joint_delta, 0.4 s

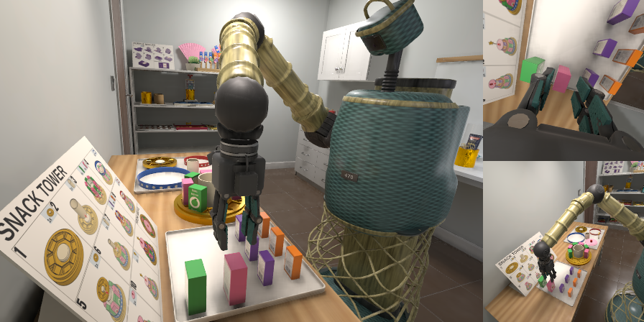R joints 130 7 50 88 -44 -65 -18, 754 103 137, 0 0 -100, -96 27 0, 43. Torso joints 464. Camera 1007 442 400, -58 -76 -29, -80 60 5

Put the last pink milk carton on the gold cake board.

R490485494489503513516503
